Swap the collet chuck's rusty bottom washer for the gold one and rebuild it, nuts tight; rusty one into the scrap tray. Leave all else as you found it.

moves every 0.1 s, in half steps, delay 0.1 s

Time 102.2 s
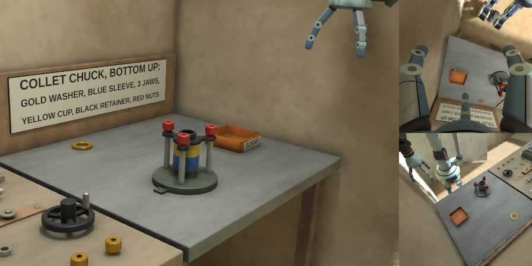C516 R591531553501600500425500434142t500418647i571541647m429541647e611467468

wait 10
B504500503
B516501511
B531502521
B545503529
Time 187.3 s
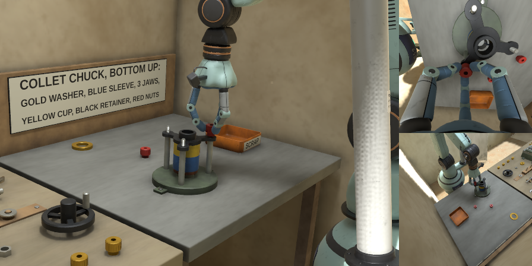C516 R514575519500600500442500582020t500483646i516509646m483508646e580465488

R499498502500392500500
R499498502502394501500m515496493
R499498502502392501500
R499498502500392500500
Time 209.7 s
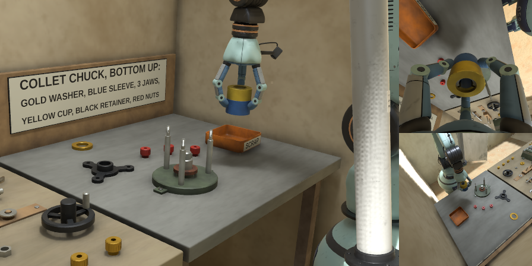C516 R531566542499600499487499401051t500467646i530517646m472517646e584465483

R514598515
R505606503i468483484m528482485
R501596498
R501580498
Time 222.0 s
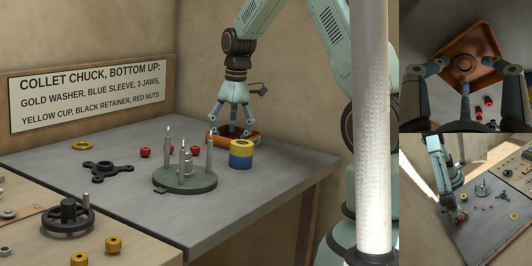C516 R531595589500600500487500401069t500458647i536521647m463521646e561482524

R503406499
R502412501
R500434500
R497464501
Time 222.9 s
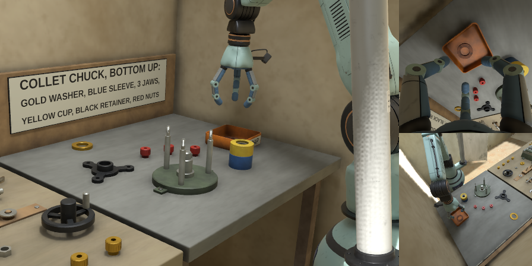C516 R531575589500600500487500401069t500458647i536521647m463521646e565477517

R509500494 B505500500
R514502490 B508500500
R516502487 B511500500
R519500484 B513500500
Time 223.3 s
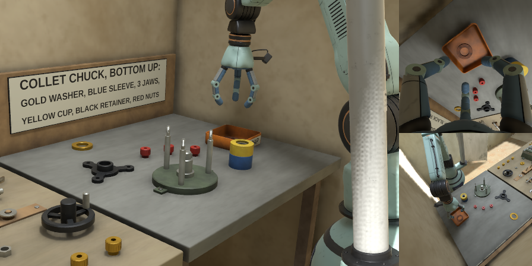C516 R531576588500600500487500401069t500458647i536521647m463521646e565476517

R519500486 B513500500
R519500486 B512500500
R519500486 B511500500
R514498490 B508500500
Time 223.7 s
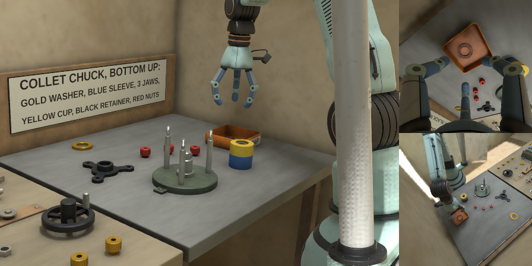C516 R531576589500600500487500401069t500458647i536521647m463521646e562474517

R506500495 B505500500
hold
hold
R488500496t500504500i497498500m503498500
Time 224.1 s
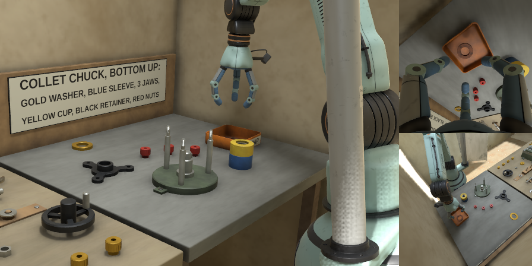C516 R531576589500600500487500401069t500458647i536521647m463521646e561473517

R471500492t500505500i496497500m504498500
R449500486m504498500
R432500482t500504499i495497499m505497499
R417500476t500511497i487493496m513493497
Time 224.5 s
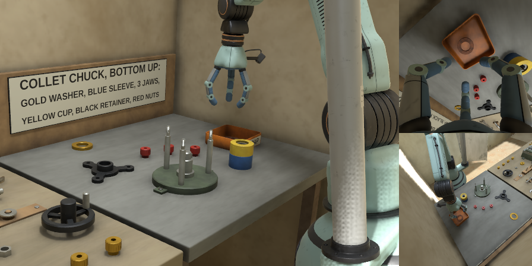C516 R525576587500600500487500401061t500462647i533519647m466519647e560474517

R406500474t500501500i499500500m501500500
R403500474
R403500474i506504502
R403500474
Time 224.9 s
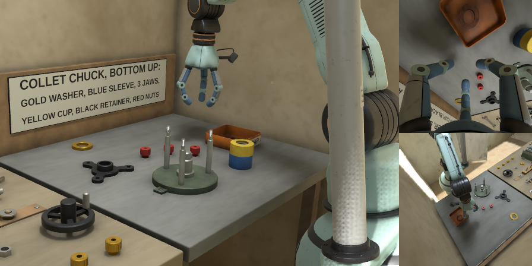C516 R503576581501600500487500401054t500465647i530517646m470518646e551478519

R402500473t500499500
R403500474
R403500474
R402500473
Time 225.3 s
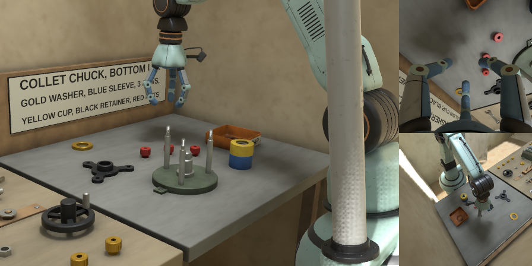C516 R481575575501600500487500401057t500464647i531518647m469519646e540484521

R402500473
R403500474
R403500474499500502500
R402500473
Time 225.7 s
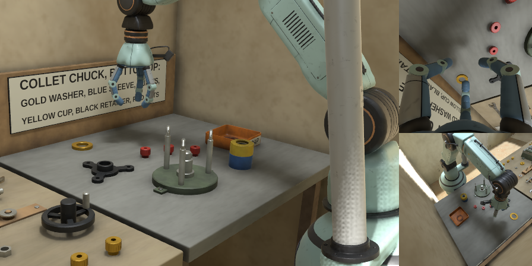C516 R462575570501600500487500401057t500463647i532519647m469519646e531491522

R405504475
R407516477
R416534478
R441562483
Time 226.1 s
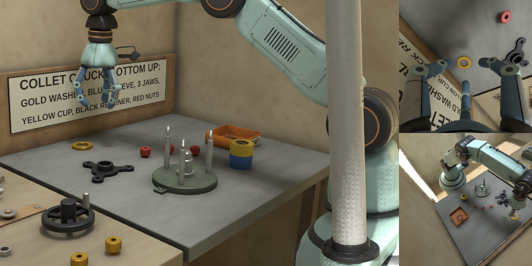C516 R439578564501600500487500401057t500463647i532519647m469519646e513511523

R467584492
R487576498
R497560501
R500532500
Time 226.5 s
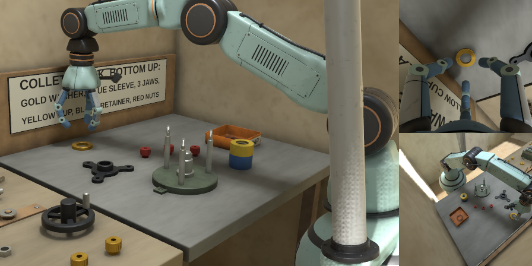C516 R432592562500600500487500401057t500463647i532519647m468519646e509519523

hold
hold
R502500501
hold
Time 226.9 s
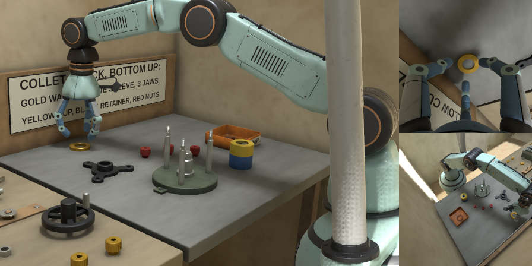C516 R432596562500600500487500401057t500463647i532519647m469519646e509519524

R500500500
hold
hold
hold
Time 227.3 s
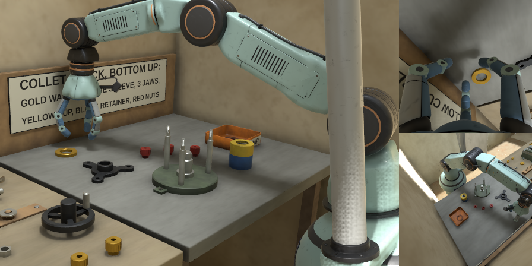C516 R432596562500600500487500401057t500463647i532519647m469519646e509519524

R493500485t500495500i504502500m496502500
R487500469i505502500m495502500
R482500456t500495500
R478500448t500498500
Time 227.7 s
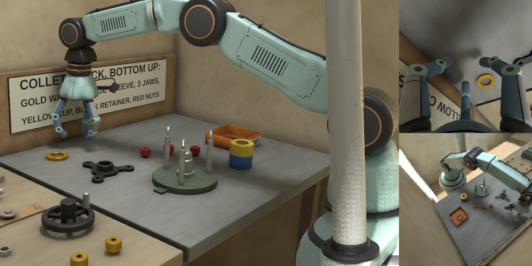C516 R431596559500600500487500401063t500460647i534520647m466520646e509519522

R480500452i501501500
R485500463
R492500480
hold
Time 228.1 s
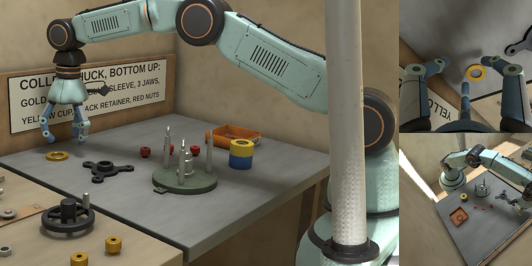C516 R427596549500600500487500401067t500458647i536521647m464521646e507518517

hold
hold
hold
R491500484
R484500470
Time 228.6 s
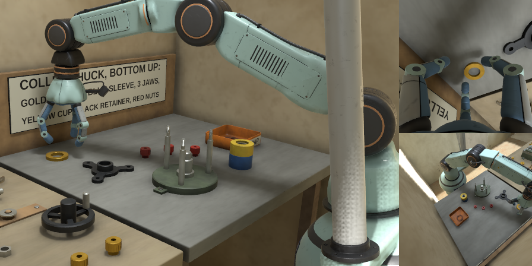C516 R426596548500600500487500401067t500458647i536521647m464520646e507518517

R482500463
R482500466
R489500478
hold
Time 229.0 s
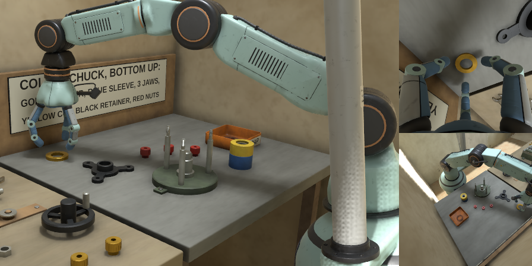C516 R422596540500600500487500401067t500458647i536521647m464520646e504520513

hold
hold
hold
R500518500
R498534499
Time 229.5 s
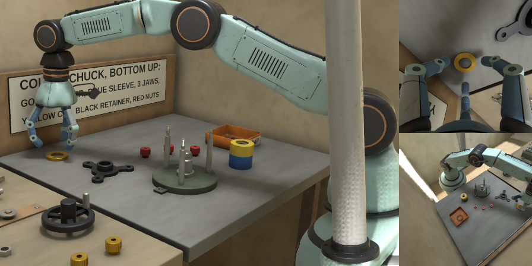C516 R422597540500600500487500401067t500458647i536521647m464520646e504520513

R498536499
R500526500
R500512500
hold
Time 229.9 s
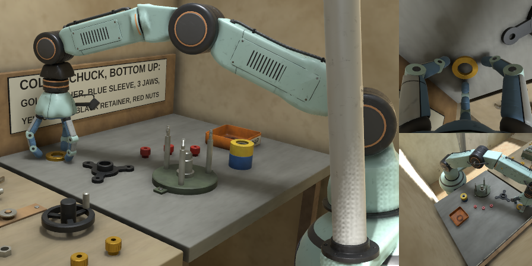C516 R422603540500600500487500401067t500458647i536521647m464520646e503522514

R500500500
hold
Rt500505500i496497500m504498500
hold
Rt500505500i496497500
Rt500505500i495498500m504498500
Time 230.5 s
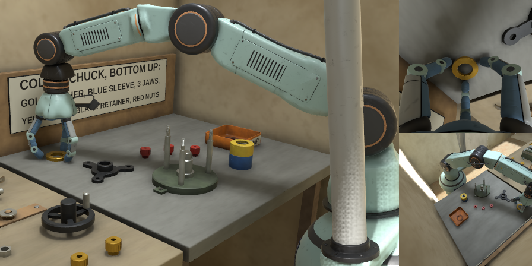C516 R422603540500600500487500401060t500462647i533519647m467519646e503522514

Rt500505500i495498500m504498500
Rt500505500i495498500m504498500
Rt500505500i496497500m504498500
Rt500501500i496497500m504498500
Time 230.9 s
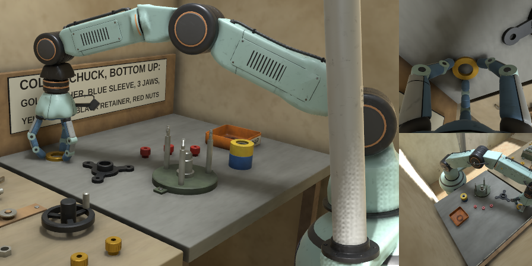C516 R422603540500600500487500401051t500467647i528517647m471517646e503522514

Rt500502499i498499499m501500500
Rt500510497i488493496m511494497
Rt500518493i478488490m520488491
Rt500515495i482490493m518489493
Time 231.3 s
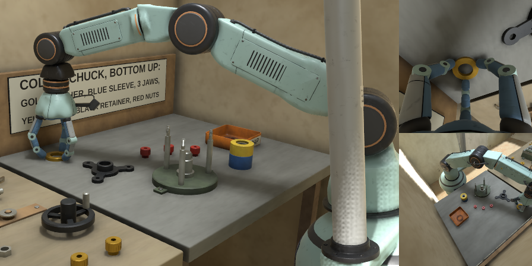C516 R422603540500600500487500401045t500470646i526515646m473516646e503522514

Rt500509498i488493496m512493496
Rt500508497i487493495m512493495
Rt500509497i486492494m513492495
Rt500510497i485491494m514492494
Rt500511496i484491493m516491493
R500504500t500512495i483490492
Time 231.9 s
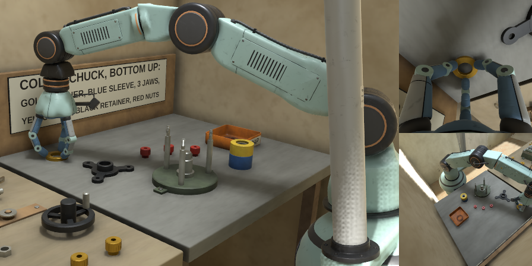C516 R422602540500600500487500401038t500475645i524513646m476515646e503522514

R500492500t500513495i482490491m517489492
R500472500i480490491m518489492
R500440500t500514494i480490490m518488491
R500416500t500515494i479490490m519487490
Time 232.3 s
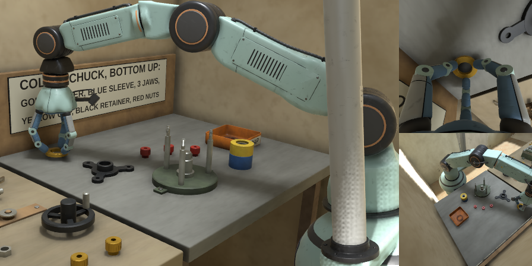C516 R422598540500600500487500401028t500479644i519510644m480512644e504521513

R503400499t500510497i487493494m513492494
R509398497t500508498i492495497m508495497
R519422494t500492507i509506510m491506509
R516462494t500494506i508506509m492506508
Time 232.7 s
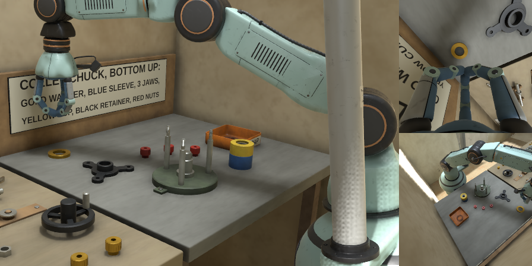C516 R424576540499600500487500401001t500489642i506502640m492503640e507513512

Rt500501505i506505507m494504507
Rt500509501i499500502m500500502
R500500500t500510500m503498500
Rt500507500i496497500m504498500
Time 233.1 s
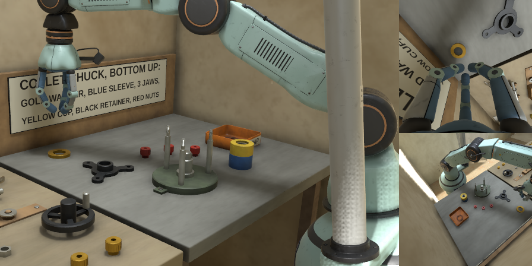C516 R425575539500600500487500401009t500491647i511507647m487507647e508512512

R497504508t500487500i507504500m495503500
R485516526t500478499i518510500m483510500
R480538535t500467500i526515500m475515500
R486572524t500475500
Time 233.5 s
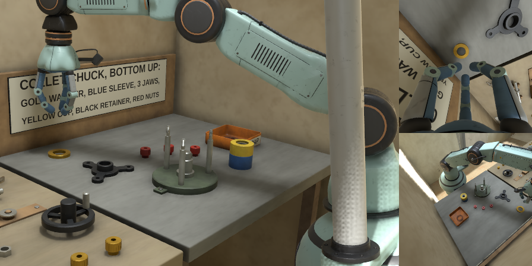C516 R423577543500600500487500401028t500479646i519511647m480511646e506516513

R495590511
R499582502m495503500
R500560500
R500526500
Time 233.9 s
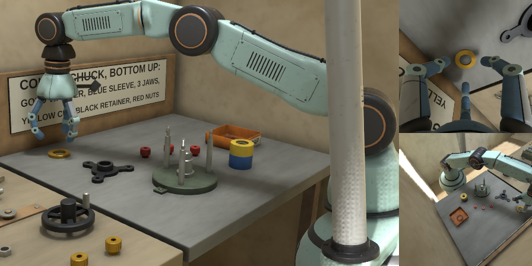C516 R422594545500600500487500401067t500459647i536521647m464521647e504523515

R500506500
hold
hold
hold
R500518500
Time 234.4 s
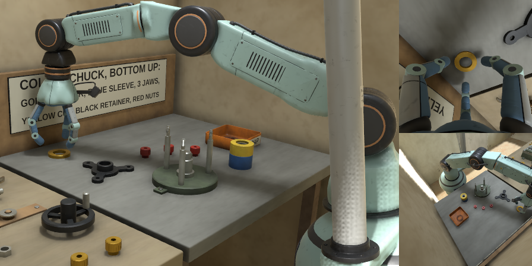C516 R422596545500600500487500401068t500458647i536521647m464521647e504524516

R503534499
R502534501
R500524500
R500514500
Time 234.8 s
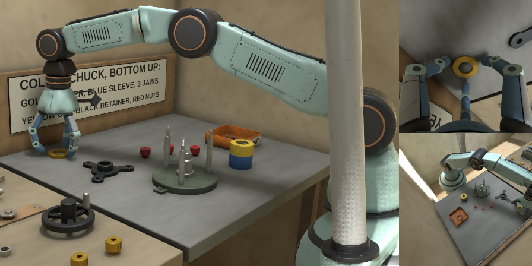C516 R422602545500600500487500401068t500458647i536521647m464521647e503525516

hold
hold
Rt500505500i496497500m504497500
hold
Rt500505500i495497500m504497500
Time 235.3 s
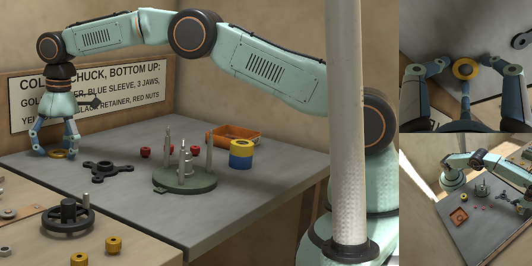C516 R422603545500600500487500401064t500461647i535520647m465520647e503525516

Rt500506500i495498500m505498500
Rt500506500i495498500m505498500
Rt500506500i495497500m505498500
Rt500506500i495497500m504497500
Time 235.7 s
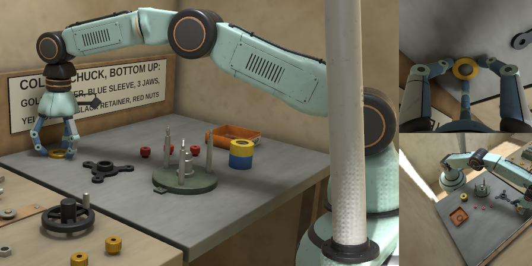C516 R422603545500600500487500401051t500467647i529517647m471517647e503525516

Rt500501500i498499500m500499500
Rt500509497i490494496m510494496
Rt500517493i480488491m521488491
Rt500523490i473484486m528484486
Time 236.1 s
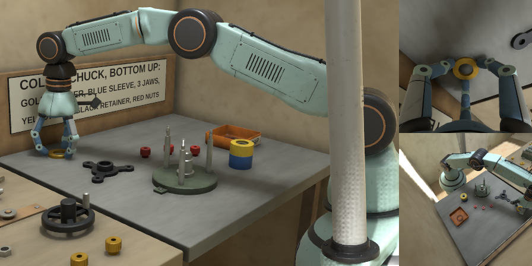C516 R422603545500600500487500401046t500470647i527516646m472516646e503525516

Rt500516494i481488491m519489492
Ri482489492m519490492
Ri481489491m520489491
Rt500515494i480488490m521489490
R500504500t500516493i480488489m522489489
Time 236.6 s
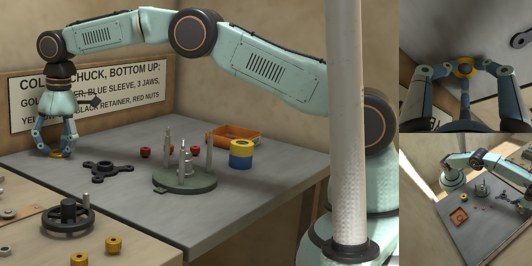C516 R422603545499600500487500401037t500475645i522513645m475513645e503525516

R500490500i479487488m523488488
R500472500
R500440500
R501414498
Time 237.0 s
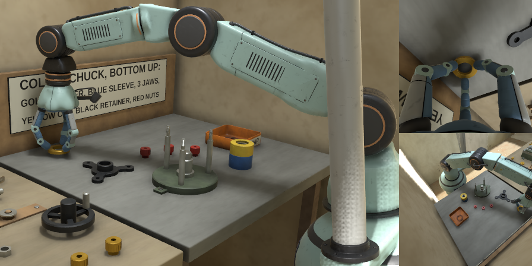C516 R422596545500600500487500401037t500474645i523513645m475513645e504523515

R503396499
R509396497
R531404487
R555418477
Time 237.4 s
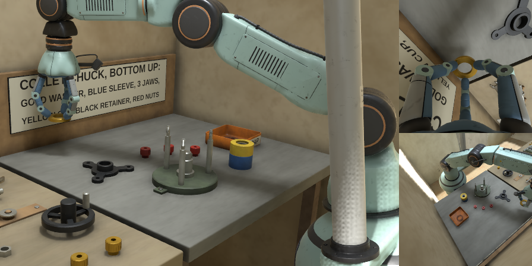C516 R425574544500600500487500401037t500475645i523513645m475513645e507514514

R579444470
R594472463
R601490460
R605496458
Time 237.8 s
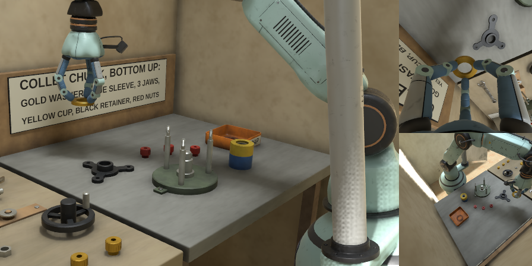C516 R441567537499600500487500401037t500475645i523513645m475513645e521494510

R605500458
R601500460
R601500460
R602500459
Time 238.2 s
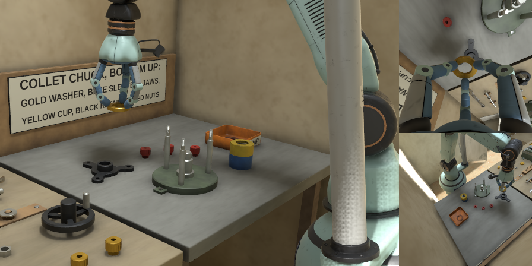C516 R464566528499600500487500401037t500474645i523513645m475513645e541477504

R602500459
R602500459
R601500460
R597506462
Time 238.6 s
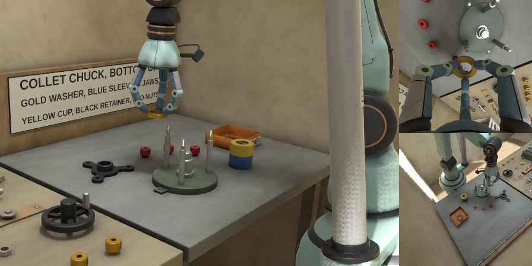C516 R486567519499600500487500401037t500475645i523513645m475513645e560468498

R575534472
R550564481
R523574492
R507564497
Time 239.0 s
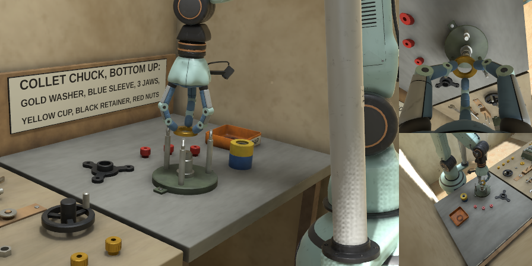C516 R501576514499600500487500401037t500475645i523513645m475513645e572465494

R500534500
R500510500
hold
hold
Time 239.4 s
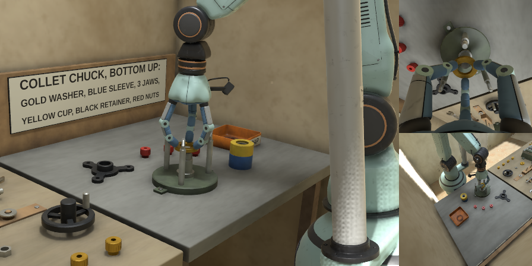C516 R501583514500600500487500401037t500474645i523513645m475513645e567466495

hold
R497498501 B499500500
R494498505 B497500500
R489500509 B493501500
R486500513 B490501499
R484500513 B488501499
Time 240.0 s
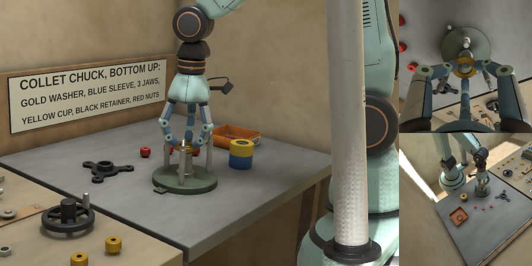C516 R500583514500600500487500401037t500474645i523513645m475513645e567467494

R481498516 B487501499
R483498517 B488501500
R485500514 B489501500
R489500509 B492501500
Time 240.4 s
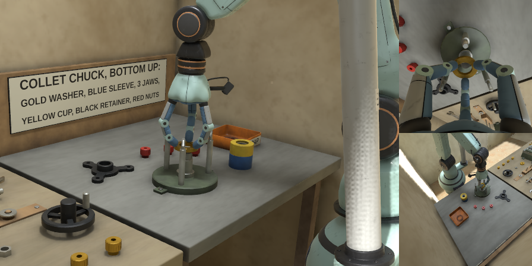C516 R501583514500600500487500401037t500474645i523513645m475513645e567468493

R492500504 B495501499
R495500504
hold
hold
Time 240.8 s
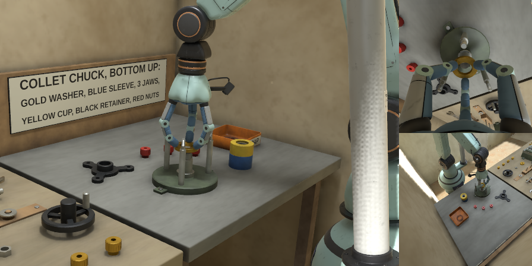C516 R501583513500600500487500401037t500475645i523513645m475513645e568468492

hold
hold
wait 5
R500502500
R501506498
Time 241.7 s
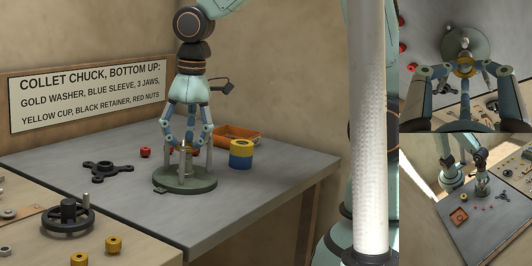C516 R501583514500600500487500401037t500474645i523513645m475513645e568468492

R501510498
R501512498
R500510500
R500510500
